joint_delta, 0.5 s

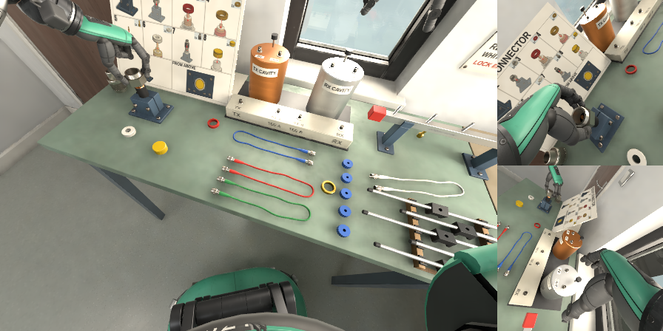R joints 129 71 -93 79 116 -80 -34, 562 -379 282, 1 1 -100, 70 71 1, 96, tips 15 -12 123, 21 106 124, 4 106 125, -13 107 122, -28 104 102. L joints 82 31 -44 62 78 -79 -35, 684 185 120, -1 -1 -100, -57 82 0, 37, tips 15 -20 124, 23 -72 125, 6 -72 125, -10 -43 56, -22 -41 51. Torso joints 155. Base. Camera 182 -15 419, 52 -13 -84, -17 -98 4

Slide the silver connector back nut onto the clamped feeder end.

R500500500501500500500500 L463500500499493532482485t500482496i500509498m500509497r500500500l500500500 B500500500
